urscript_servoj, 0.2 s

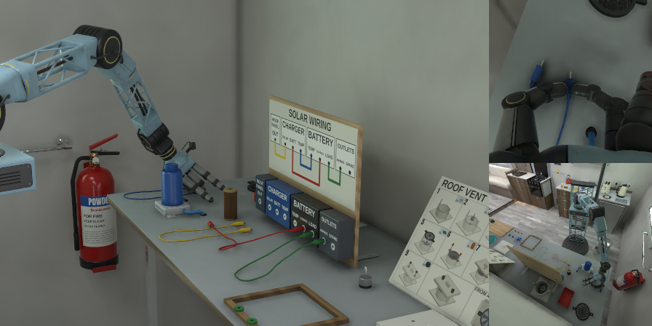R joints -24 73 7 67 108 -27 -4, 947 347 10, 57 -11 -81, -2 -99 12, 6, tips 0 -17 158, 30 122 159, 0 13 160, -30 124 157. Torso joints 659. Camera -490 -1793 780, 59 77 -25, 79 -61 0
servoj([-0.4118, 1.2686, 0.1180, 1.1733, 1.8770, -0.4709, -0.0688])
rq_move(245)
set_thumb([0.000, -0.017, 0.158])
set_index([0.030, 0.122, 0.159])
set_middle([0.000, 0.013, 0.160])
set_ring([-0.030, 0.124, 0.157])
set_torso([0.659])

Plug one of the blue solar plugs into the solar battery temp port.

servoj([-0.4143, 1.2302, 0.1141, 1.2062, 1.8665, -0.4707, -0.0528])
rq_move(255)
set_thumb([0.000, -0.010, 0.154])
set_index([0.030, 0.122, 0.160])
set_middle([0.000, 0.001, 0.154])
set_ring([-0.030, 0.127, 0.155])
